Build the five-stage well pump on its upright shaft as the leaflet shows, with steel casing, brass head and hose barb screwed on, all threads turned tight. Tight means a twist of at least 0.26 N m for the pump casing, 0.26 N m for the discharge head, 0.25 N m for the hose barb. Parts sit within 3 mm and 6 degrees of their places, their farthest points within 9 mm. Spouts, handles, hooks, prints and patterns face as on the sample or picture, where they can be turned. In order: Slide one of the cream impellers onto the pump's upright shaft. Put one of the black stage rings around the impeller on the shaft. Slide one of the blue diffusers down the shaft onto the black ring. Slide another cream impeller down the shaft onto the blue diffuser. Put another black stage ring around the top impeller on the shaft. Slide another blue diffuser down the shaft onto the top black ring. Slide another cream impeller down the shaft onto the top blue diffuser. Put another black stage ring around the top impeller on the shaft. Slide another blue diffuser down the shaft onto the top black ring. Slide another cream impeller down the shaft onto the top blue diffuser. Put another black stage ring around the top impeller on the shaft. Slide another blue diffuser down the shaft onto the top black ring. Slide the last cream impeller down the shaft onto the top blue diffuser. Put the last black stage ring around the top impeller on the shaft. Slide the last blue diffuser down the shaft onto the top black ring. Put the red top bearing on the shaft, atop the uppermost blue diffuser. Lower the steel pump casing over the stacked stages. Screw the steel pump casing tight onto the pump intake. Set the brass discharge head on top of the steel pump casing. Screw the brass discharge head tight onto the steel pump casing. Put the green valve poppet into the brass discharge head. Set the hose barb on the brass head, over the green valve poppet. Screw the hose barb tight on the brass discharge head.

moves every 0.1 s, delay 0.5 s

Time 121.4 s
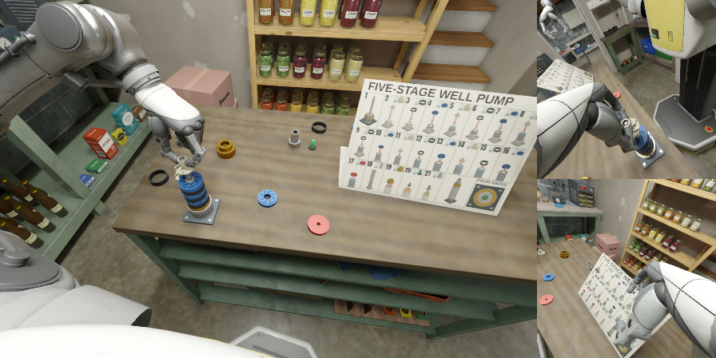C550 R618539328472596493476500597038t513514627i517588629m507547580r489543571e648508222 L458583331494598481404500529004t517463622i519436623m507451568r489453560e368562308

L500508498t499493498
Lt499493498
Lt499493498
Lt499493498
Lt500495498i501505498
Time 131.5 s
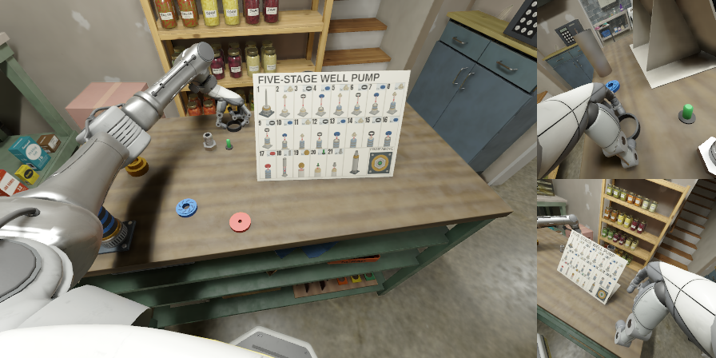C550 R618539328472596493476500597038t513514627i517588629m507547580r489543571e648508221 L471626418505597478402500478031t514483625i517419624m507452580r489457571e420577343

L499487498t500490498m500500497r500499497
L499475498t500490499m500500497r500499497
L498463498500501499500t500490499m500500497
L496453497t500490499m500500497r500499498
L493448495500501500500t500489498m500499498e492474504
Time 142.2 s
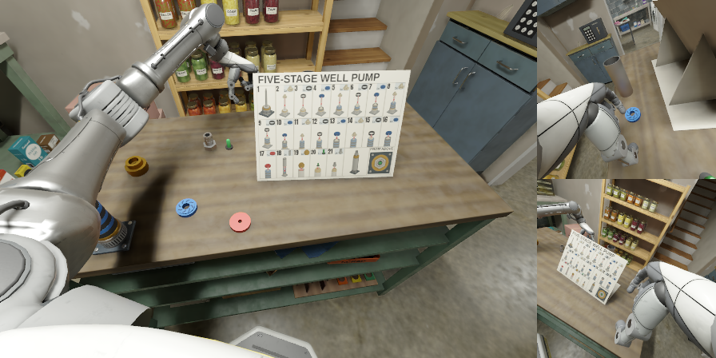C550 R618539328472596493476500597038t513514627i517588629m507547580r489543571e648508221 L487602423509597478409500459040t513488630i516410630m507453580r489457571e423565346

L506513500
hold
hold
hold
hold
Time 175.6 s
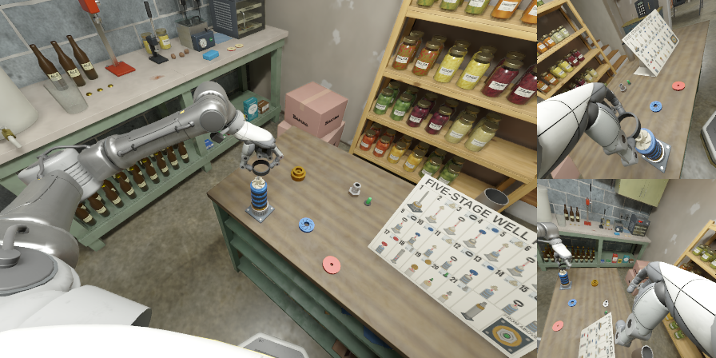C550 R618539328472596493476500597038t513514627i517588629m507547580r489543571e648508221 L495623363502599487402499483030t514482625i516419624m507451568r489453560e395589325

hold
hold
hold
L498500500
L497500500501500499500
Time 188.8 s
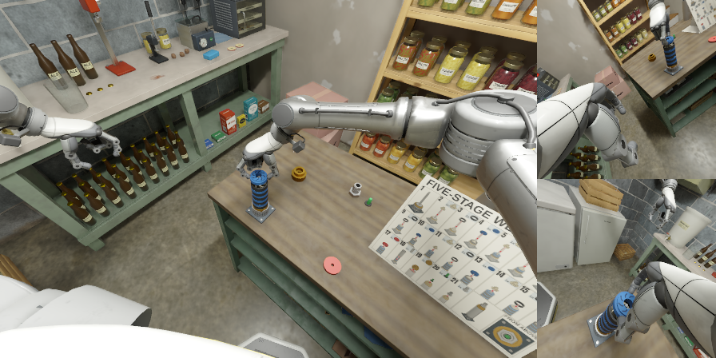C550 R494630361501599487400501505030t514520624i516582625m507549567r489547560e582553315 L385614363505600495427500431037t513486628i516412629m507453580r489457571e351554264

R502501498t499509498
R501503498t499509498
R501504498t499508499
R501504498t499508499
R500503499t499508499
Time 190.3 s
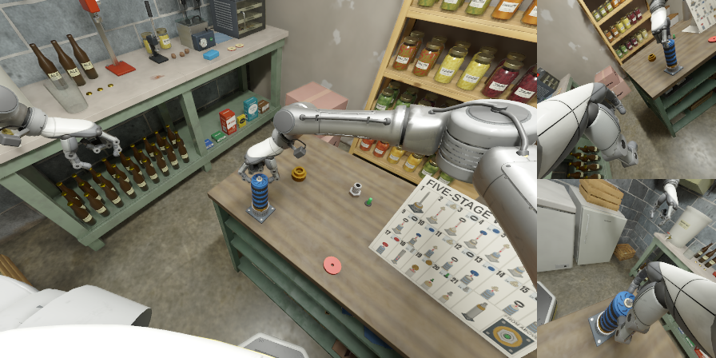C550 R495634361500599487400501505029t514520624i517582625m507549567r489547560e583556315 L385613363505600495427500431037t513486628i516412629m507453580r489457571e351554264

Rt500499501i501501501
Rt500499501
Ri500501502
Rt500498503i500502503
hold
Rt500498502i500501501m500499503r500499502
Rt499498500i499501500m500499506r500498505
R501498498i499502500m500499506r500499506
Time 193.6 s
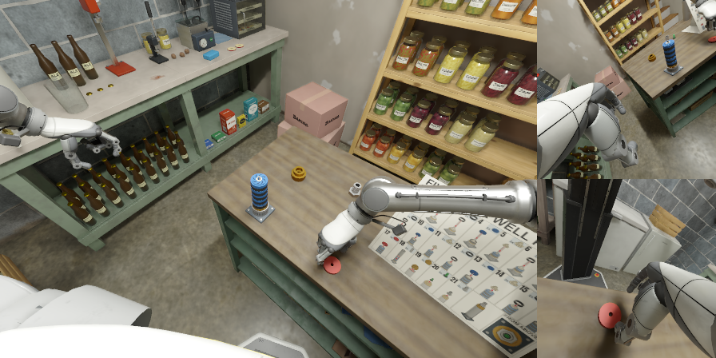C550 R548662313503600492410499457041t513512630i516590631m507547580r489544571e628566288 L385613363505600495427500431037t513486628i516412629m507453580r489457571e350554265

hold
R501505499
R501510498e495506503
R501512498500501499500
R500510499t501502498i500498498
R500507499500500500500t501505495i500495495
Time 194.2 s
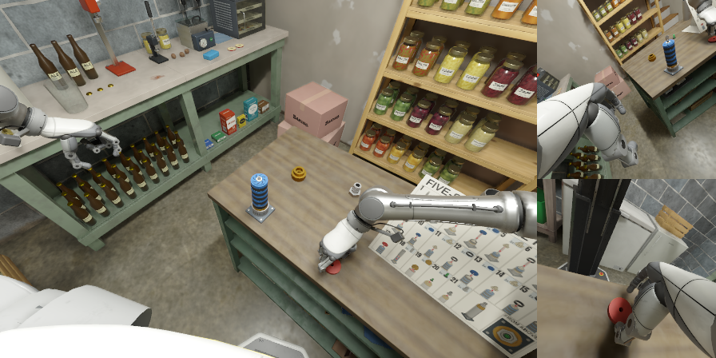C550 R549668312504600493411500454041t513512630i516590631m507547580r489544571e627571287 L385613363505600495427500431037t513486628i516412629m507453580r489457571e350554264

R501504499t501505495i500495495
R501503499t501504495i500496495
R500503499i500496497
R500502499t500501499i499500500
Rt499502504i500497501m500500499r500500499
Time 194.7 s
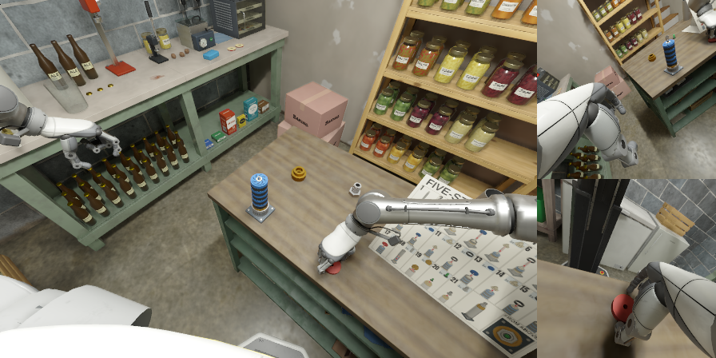C550 R550673312504600492411500454040t513512629i516589631m507547580r489544571e626574287 L385613363505600495427500431037t513486628i516412629m507453580r489457571e350554264

R501501498t500507503i501493500m500500496r500500497
Rt500510502i502490499
Rt500509500m500500496r500500497
Rt500510498i501490496m500500497r500500497
Rt500510498m500500497r500500497
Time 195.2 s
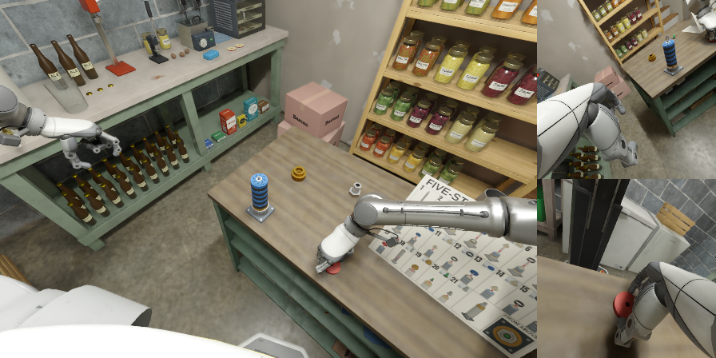C550 R549675312504600492411500454032t514517623i516583624m507547580r489544571e625575288 L385613363505600495427500431037t513486628i516412629m507453580r489457571e350554264

Rt500510499i501491497m500500497r500500497
R500500498t500510500m500500497r500501497
R500494498t500509500m500500497r500501497
R500486499t500510499i501492498m500500497r500501497
R496474503t500510498m500500497
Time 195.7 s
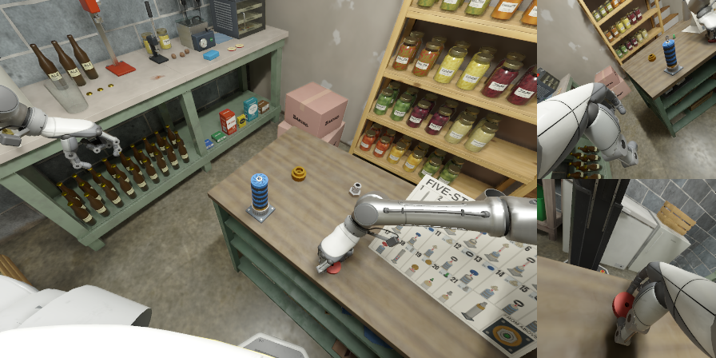C550 R550675312505600493411501454030t514518625i517581625m507547575r489544567e625575288 L385613363505600495427500431037t513486628i516412629m507453580r489457571e351554265

R490466508t500511498m500501498r500501498e497480510
R482464515t500510498m500501498e490479516
R475464521t500510499r499502499e483483520
R471466525t500510499e478487522
R470469527t500510499e474489523
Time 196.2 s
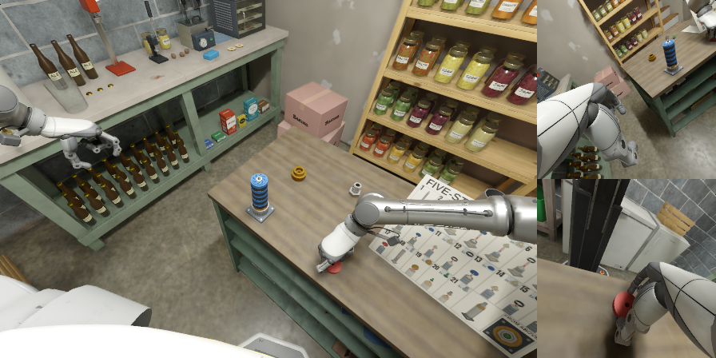C550 R549672312504600493411500454031t514518625i517581624m507547570r489545562e626573287 L385613363505600494427500431037t513486628i516412629m507453580r489457571e350554264

R469471527500500500500t500510498e472489523
R468471527t500510498
R468471527t500510498
R468471528t500510499
R469471528501500500500t500510499e464489520
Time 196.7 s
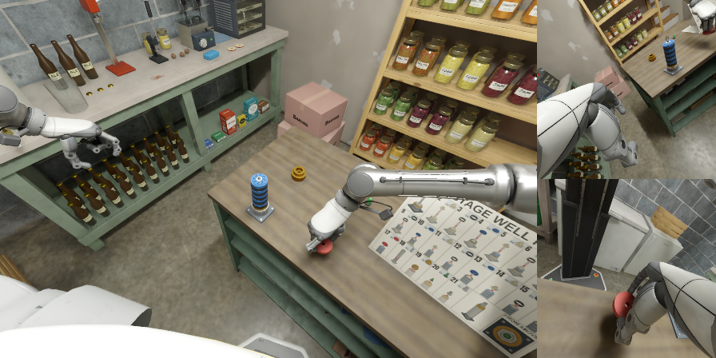C550 R539654322504600492411500454031t514518625i517582624m507548568r489547560e620563295 L385613363505600495427500431037t513486628i516412629m507453580r489457571e350554264

R469472527t500510499e464488518
R468472527t500510498e461490517
R468472527t500510498e460492515
R469474528t500510498e455493515
R469479527t500510499
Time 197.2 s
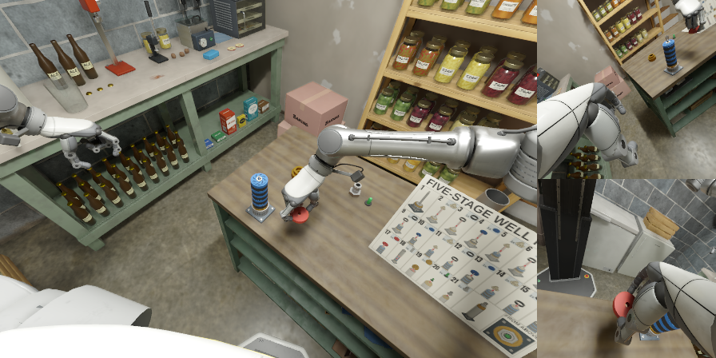C550 R521639337505600492411500454031t514518625i517582624m507548567r488547560e605558306 L385613363505600495427500431037t513486628i516412629m507453580r489457571e351554264

R473490523501500500500t500510499
R479503517t500510499
R488510510t500510498
R496512503t500510498
R500508499t500510498
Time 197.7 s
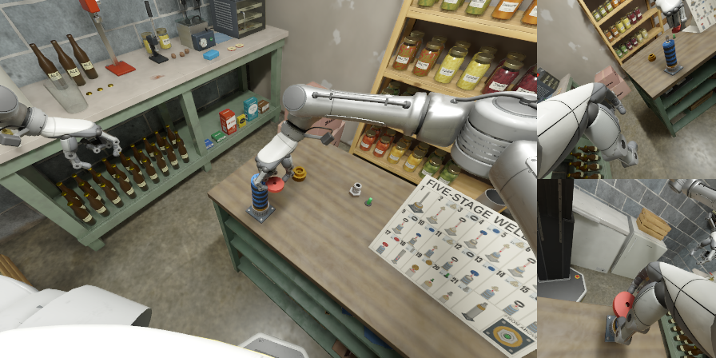C550 R504624353505600492411501454031t514518625i517582624m507548567r488547560e585552315 L385613363505600495427500431037t513486628i516412629m507453580r489457571e351554264

Rt500510499i501492499
Rt500510499
Rt500510499
R501499499t500509498i501491498
R502499499502500499500t500509498
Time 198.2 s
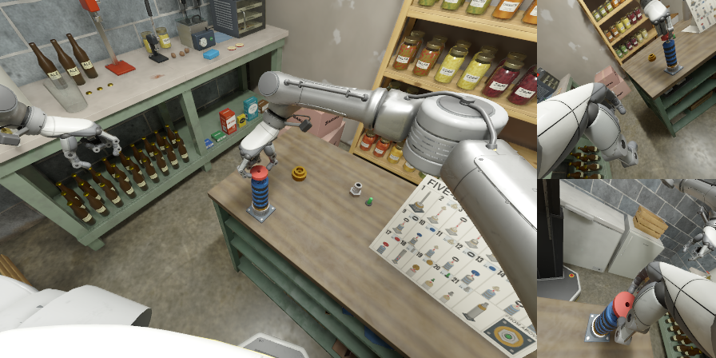C550 R494625361505600492411501454031t514518625i517582624m507548567r488547560e570555317 L386613363505600495427500431037t513486628i516412629m507453580r489457571e351553264

R502500498t500509498
R502501498502500499500t500509498
R501503498501500500500t499509498
R500503499t499509499
R500504499t499509499
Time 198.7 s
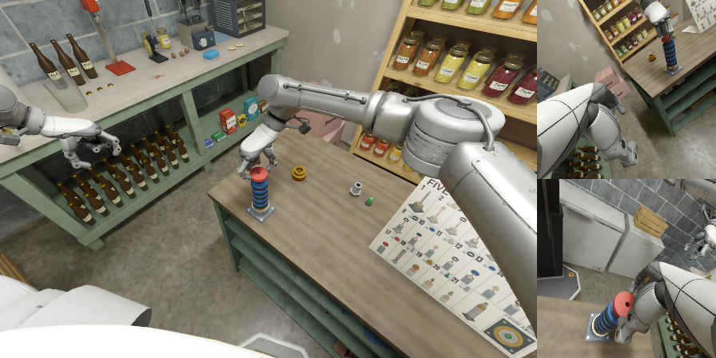C550 R494626361505600493411501454030t514519625i517582624m507548567r488547560e570556317 L385613363505600494427500431037t513486628i516412629m507453580r489457571e351554264

R501504498t499509499e493500501
R501504498t499509498e493501501
R501503498t499509498
R501503498t499509498
R501501498t499509499
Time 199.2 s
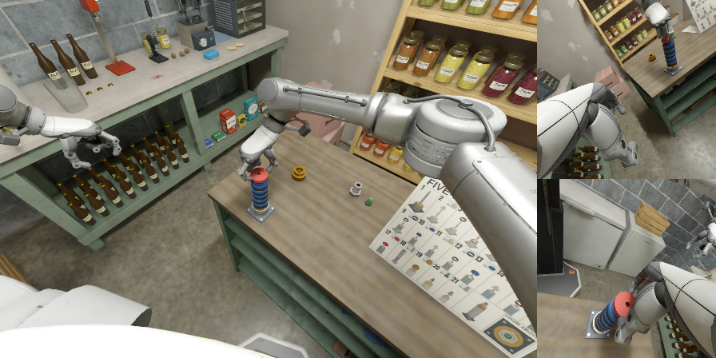C550 R495627362506600495411503454030t514519624i516582624m507548567r488547560e570556317 L385613363505600495427500431037t513486628i516412629m507453580r489457571e351554264

R501500498t499509499
Rt499509499
R501499498t499509499
Rt499509499
Rt499509499
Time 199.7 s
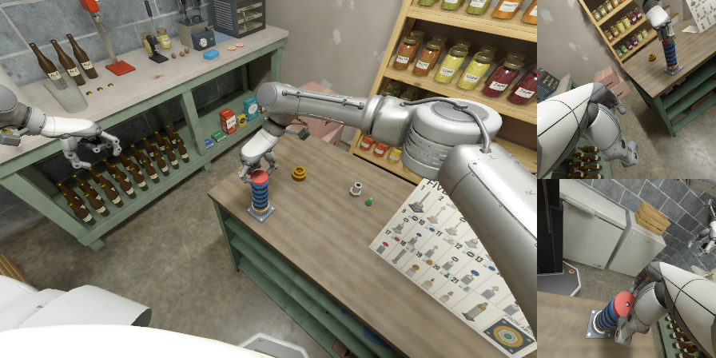C550 R495630362506600495411503454030t514519624i516582624m507548567r488547560e570557317 L385613363505600495427500431037t513486628i516412629m507453580r489457571e351554264

Rt499510498
Rt499510498
Rt499509498
Rt499507499i501494499
R501499499t500502500i500498500
Rt500500501i500500501
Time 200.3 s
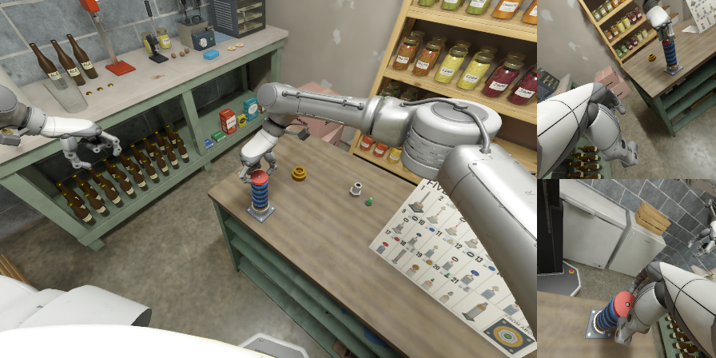C550 R495630361506600495411503454031t514519625i516582624m507548567r488547560e570557317 L385613363505600495427500431037t513486628i516412629m507453580r489457571e351554264

Rt500499501i500500501
Rt500499501i500501501
Ri500501502
Rt499498502i500502503
Rt500499502i500502503
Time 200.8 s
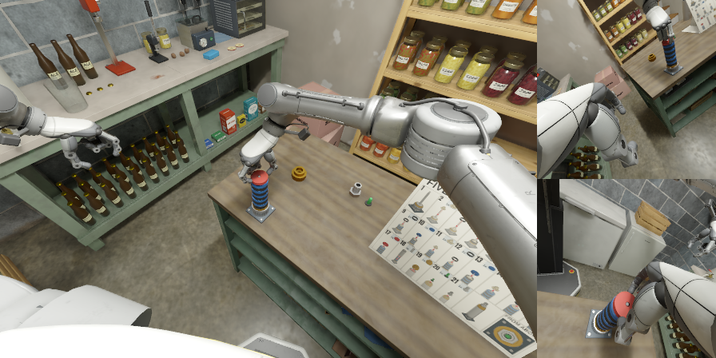C550 R495630362506600495411503454031t514518624i516583625m507548567r488547560e570557317 L385613363505600495427500431037t513486628i516412629m507453580r489457571e351554264

Rm500499502r500499502
Rt500499501i500501501m500499506r500498505
R501497498t500498500i500501500m500499509r500499506
R501490498i500501500m500499508r501499506
R502482498500501500500t499497501i500503501m500500506r501499505
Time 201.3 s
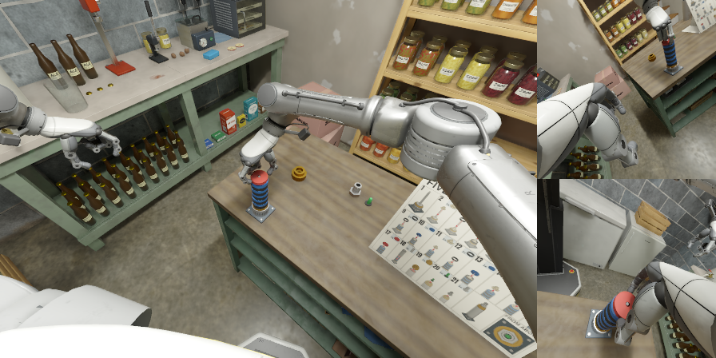C550 R495630362506600495411503454035t514516627i516586628m507548567r488547560e570557317 L385613363505600494427500431037t513486628i516412629m507453580r489457571e351554264

R506475500500505500500t499494505i500506505r500498504
R513471503501509501500t498492506i500507506m500500502r500499503
R528475508501513501500t498492504i500509504e529481496
R543482513501516501500t498490502i500510502r500500501
R551488516501516501500t498491500i500511500
R553493516501514501500t498490500i500510500
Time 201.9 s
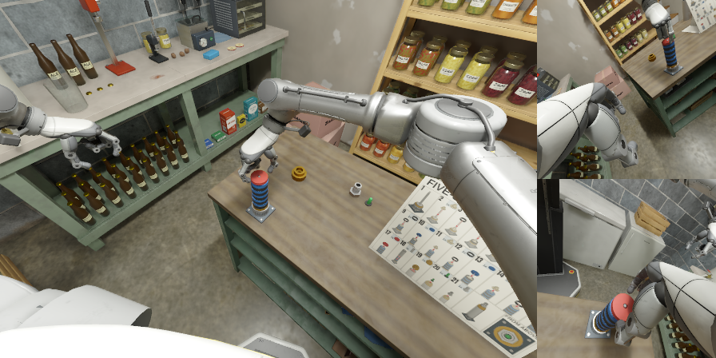C550 R495627362506600495411503454037t513514628i516588629m507547578r489545568e571555317 L385613363505600494427500431037t513486628i516412629m507453580r489457571e351554264

R552495515500512501500t498490499i500508499e529498490
R552496514500512500500e526496491
R552497514501511500500e525500490
R553498513501511500500e524503489
R555499511501511500500e523501489
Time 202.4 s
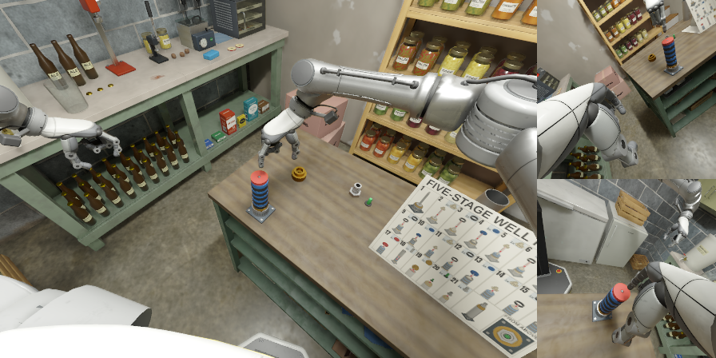C550 R511616368504600496403503477060t510500634i516604635m507547580r489544571e589547314 L385613363505600495427500431037t513486628i516412629m507453580r489457571e351554264

R555499510501511500500e521500489
R554499508501510500500e519501488
R554499507500510500500e518503490
R554500504500511500500e518503489
R555499502501511500500e519501486
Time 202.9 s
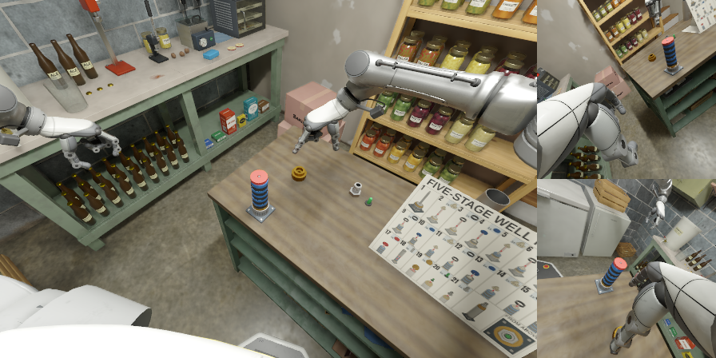C550 R539614376502600496400502499074t509490633i516612634m507547580r489544571e605546307 L385613363505600494427500431037t513486628i516412629m507453580r489457571e351554264

R555499499501511500500e519501485
R555498496501511500500e519499485
R555499492501511499500
R554498490501511499500
R553498488501511500500
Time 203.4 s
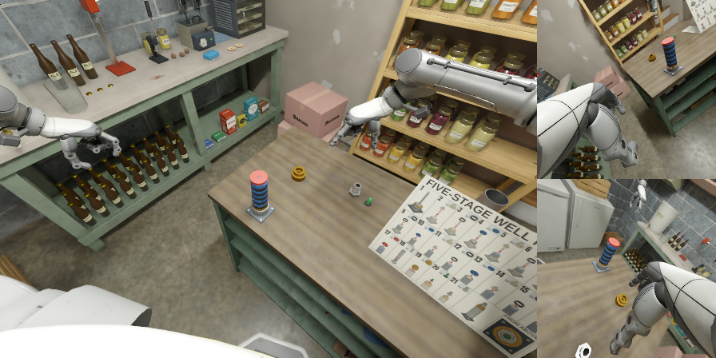C550 R568614381500600497402501519074t509490633i516612634m507547580r489544571e617546299 L385613363505600495427500431037t513486628i516412629m507453580r489457571e350554264

R553499485500511500500e518499481
R553499483500511500500e517497480
R552498481501511500500e518498478
R552498479501510500500e516497477
R551498477500510500500
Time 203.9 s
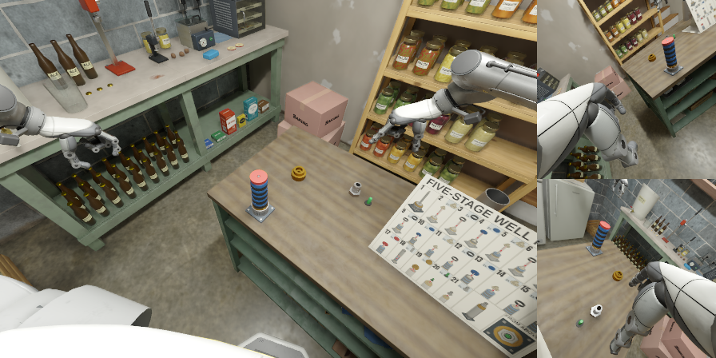C550 R597614379500600498408501539074t509490633i516612634m507547580r489544571e629545288 L385613363505600495427500431037t513486628i516412629m507453580r489457571e350554264

R550498477500511500500
R550500477500512499500
R550501476500512499500e511500479
R549502475500512500500e509499481
R548506474501513500500e509500480
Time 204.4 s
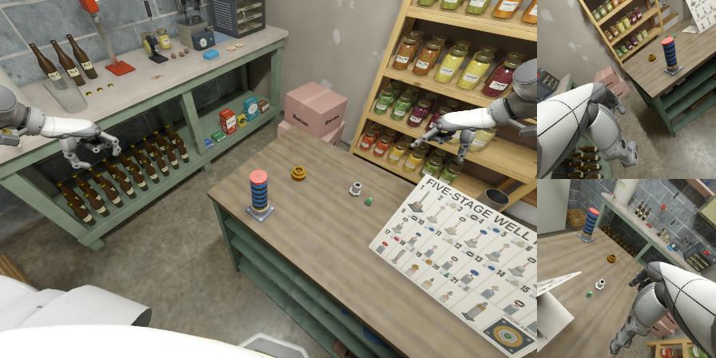C550 R625613371499600499418500557074t509490633i516612634m507547580r489544571e640543275 L385613363505600494427500431037t513486628i516412629m507453580r489457571e350554264

R544510476501514499500
R535513480500514499500
R525516485500513500500
R514515491500509500500
R506512496500506499500
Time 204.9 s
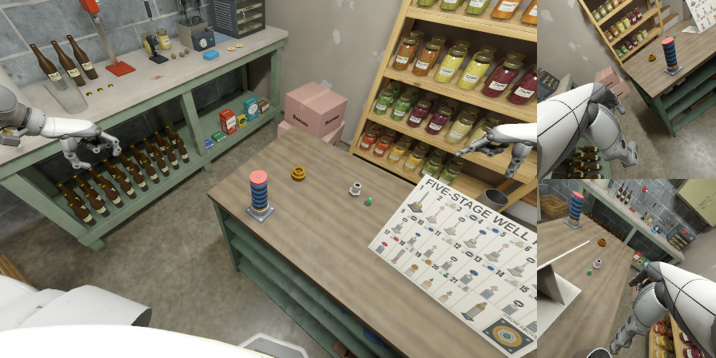C550 R652614359500600499432500573074t509490633i516612634m507547580r489544571e647543262 L385613363505600495427500431037t513486628i516412629m507453580r489457571e350554264

hold
hold
hold
R500499499
Ri501500500
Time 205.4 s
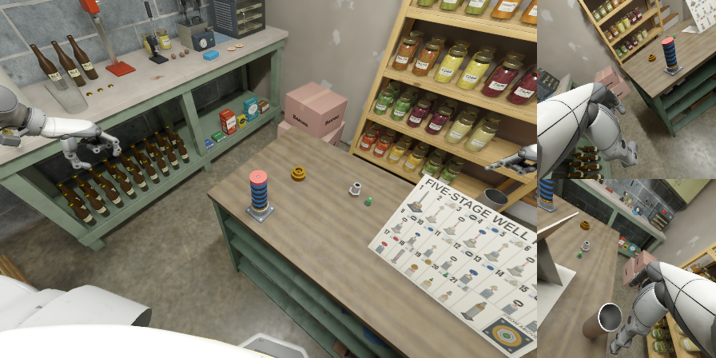C550 R669621350499600500451500587074t509490633i516612634m507547580r489544571e651545254 L385613363505600495427500431037t513486628i516412629m507453580r489457571e350554265

Ri502500500m499500506
Ri505501500m498505525
Ri507502500m498530547
Ri507503499m501554547
Rm501553527
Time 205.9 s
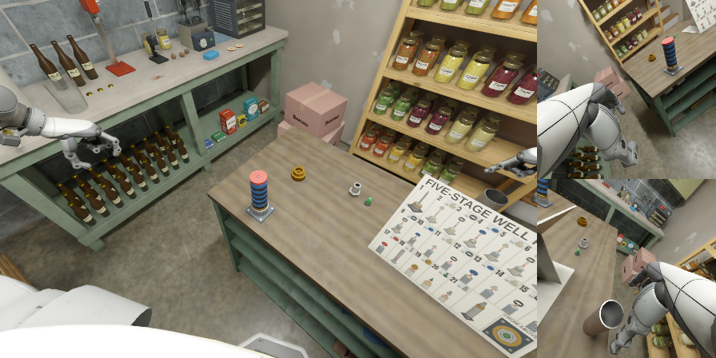C550 R670623350500600500453500588074t509490633i516612634m507547580r489544571e651546253 L385613363505600495427500431037t513486628i516412629m507453580r489457571e350554265

R500499498m501539507
hold
hold
R500507499500501501500t501504501i501503499m500495500
R499514499500502501500t501507501i501499499m500490500
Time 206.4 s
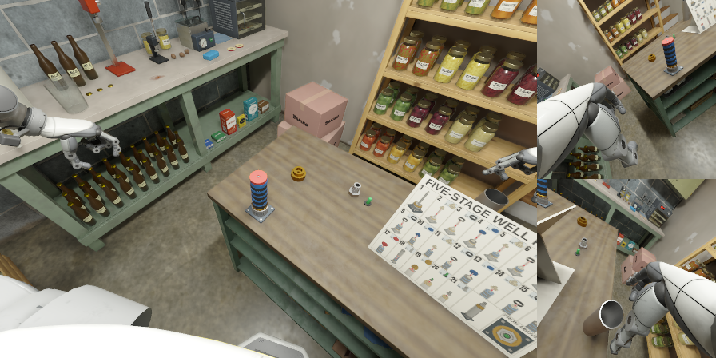C550 R670623350500600500453500588092t509490633i524610636m506585633r489544571e651546253 L385613363505600495427500431037t513486628i516412629m507453580r489457571e350554265

R499517499t502510500i501496499m500488500
R500517498t502510500i500494499m500495501e498508506
R500516498t501503499m500496500e497507508
R500516499t500503500i500500499m500498500
R500516499i500498500
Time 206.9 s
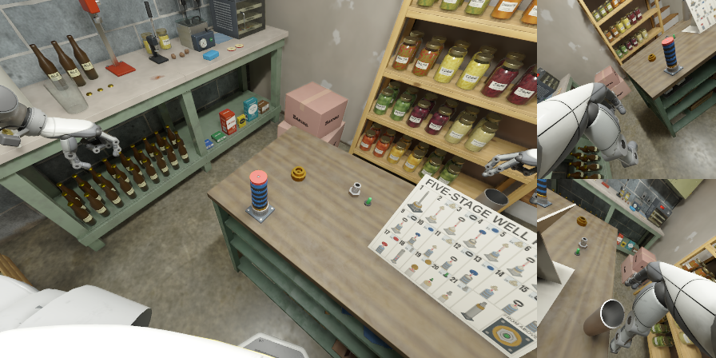C550 R670625350500600500454500589100t509492634i525607636m507608635r489544571e651546254 L385613363505600495427500431037t513486628i516412629m507453580r489457571e350554265

R500516499t500507501i500499500m500498500
R500512498t501517500i500493500m500493499r500500498
R500506498t500502500i500499500m500497500r500500501
R500502499t500501500i500497500m500496501r500500501
R499501499t499496500i500496500m500495501
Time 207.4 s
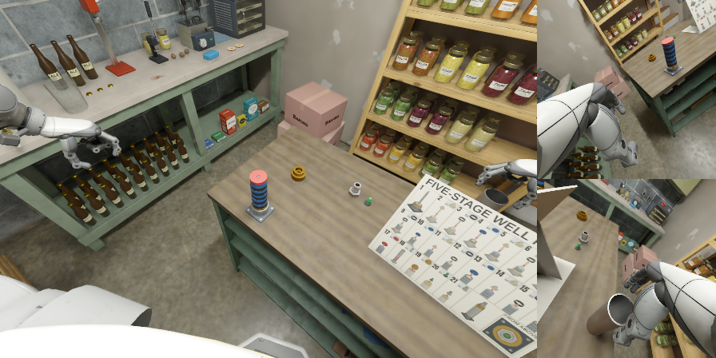C550 R669635350500600500454500589082t511502634i525601636m507599635r489544571e650550256 L385613363505600495427500431037t513486628i516412629m507453580r489457571e350554265

Ri500497500m500495500
R500500499i500496500m500495500
Ri500496500m500495500
Rt500499500m500495500
Ri500496500m500495500
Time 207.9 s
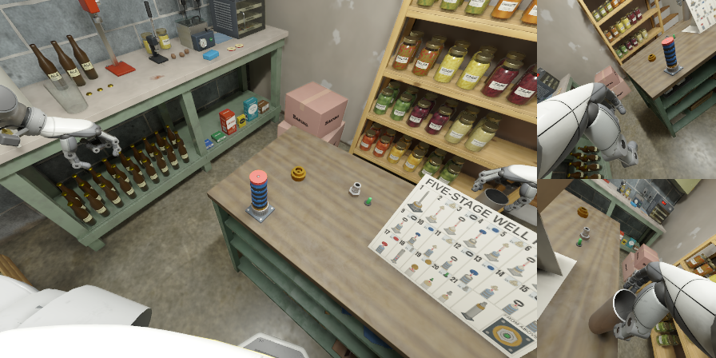C550 R669639350500600500454500589069t512509634i525596636m507593635r489543571e649554257 L385613363505600495427500431037t513486628i516412629m507453580r489457571e350554265

Ri500496500m500495500
Rt500499500i500495500m501500500
Ri500495500m500501500
Ri500495500
Ri500494500
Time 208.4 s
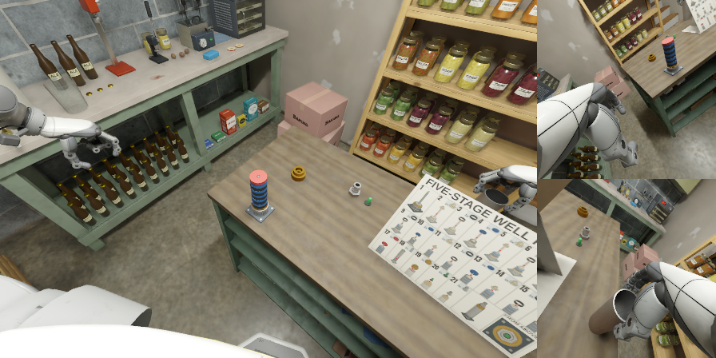C550 R669640350500600500454500589063t512508634i525589636m506585636r489544572e649554257 L385613363505600495427500431037t513486628i516412629m507453580r489457571e350554265

Rt500503500i500498500m500497500
Rt501513499i500494499m500493498r500500498
Rt501525497i499489497m500488496r500500497
R500497498t502536494i498483496m500484495r500500497
R500490498t502534494i498483496r500500497
R497481500t503537492i498479495m500481494r500500497
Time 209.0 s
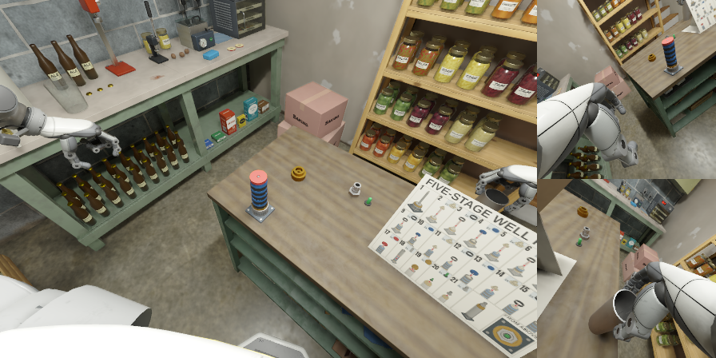C550 R669640350500600500454500589060t511507634i525582636m506585636r489544572e649554257 L385613363505600495427500431037t513486628i516412629m507453580r489457571e350554264

R487473506501501500500t503537492r500500497
R475468512500503500500t503537492m499481495r500501497
R464470517500503500500t503537492r500501497e498475506
R457474521500502500500t503537492r500501497e495477511
R454478522500502500500t503537491r500501497e494482515
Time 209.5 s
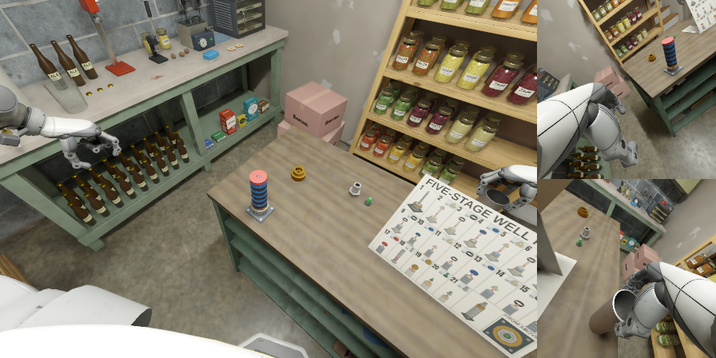C550 R669638350500600500454500589053t512512634i526581635m507582635r489544568e649554256 L385613363505600494427500431037t513486628i516412629m507453580r489457571e350554264

R453481522500502500500t503537491e492483517
R453482521t503537492r500501498e490483519
R453483520501501500500t503537492r500501499e488482522
R452483519501502500500t503537492e487483522
R451483519500502500500t503538492m500482494
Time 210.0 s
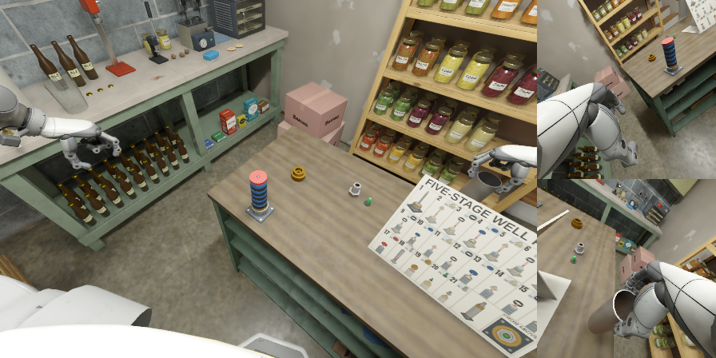C550 R655625357500600500458500591053t512511634i527580635m506581635r489545563e649542257 L385613363505600495427500431037t513486628i516412629m507453580r489457571e350554265

R451484518500502500500t503538492
R451484517t503538492
R450485514500502501500t503538492e482486523
R450485512t503538492e481487523
R450484510501502500500t503538492e481489522
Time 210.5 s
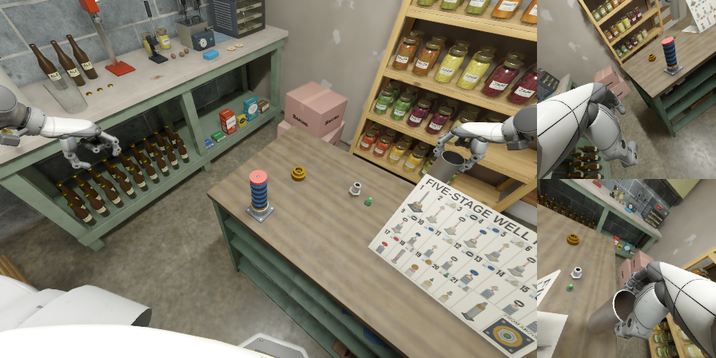C550 R630616369500600500461500592053t512511634i526580635m506580635r489546560e644532265 L385613363505600494427500431037t513486628i516412629m507453580r489457571e350554264

R449484508t503538492e481491521
R449483506500502500500t503538492
R449484503500502501500t503538492
R449485500500502501500t503538492
R448484498t503538492e480494518
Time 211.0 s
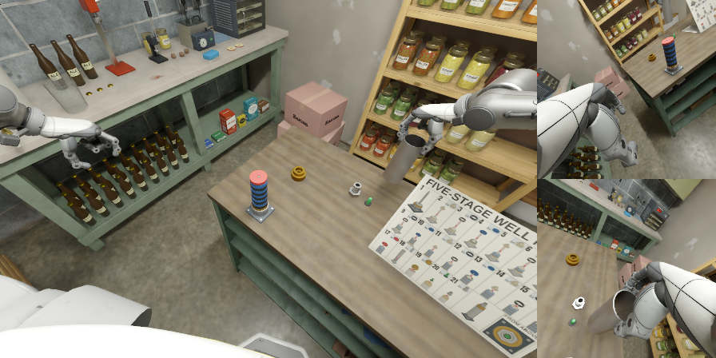C550 R603609379500600500463500593053t512511634i527580635m507580635r489546560e636524277 L385613363505600494427500431037t513486628i516412629m507453580r489457571e350554264

R448484495500501500500t503538492e478491518
R448484492500502500500t503538492e478494518
R449484490t503538492e478494517
R450485489500501501500t503538492e477493516
R449484487500501501500t503538492e474493517
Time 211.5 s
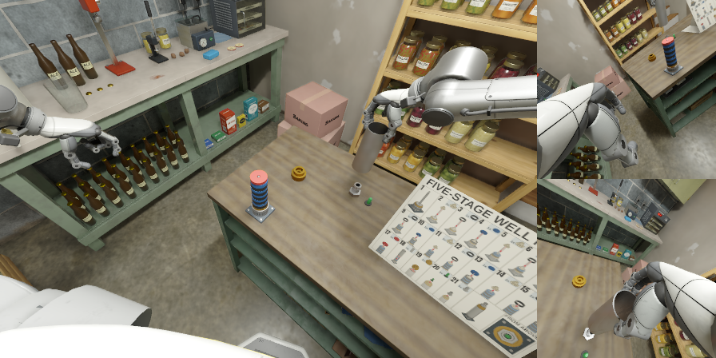C550 R575601382500600500467500594053t512511634i527580635m507580635r489546560e627520286 L385613363505600494427500431037t513486628i516412629m507453580r489457571e350554264

R449485486500502500500t503538492e472491516
R450486485500502500500t503538492e470491516
R450486484t503538492e468492516
R450487483500501500500t503538492e467492515
R450489482500502500500t503538492e464492515
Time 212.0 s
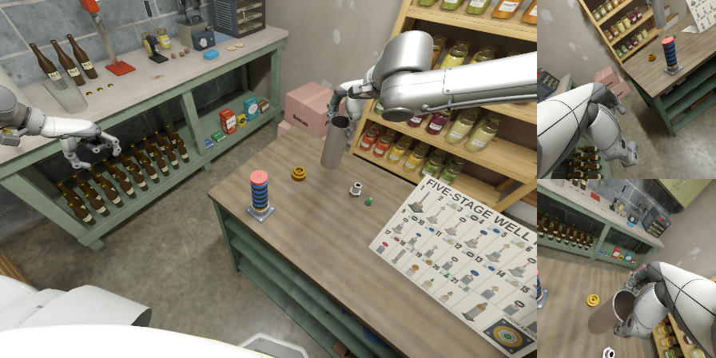C550 R547594379500600500470500595053t512511634i527580635m507580635r489546560e616516294 L385613363505600494427500431037t513486628i516412629m507453580r489457571e350554264

R451492482500502500500t503538492e462494514
R453495482500502501500t503538492e462496513
R459501484500502501500t503538492
R469507487500502500500t503538492
R482511491500502500500t503538492
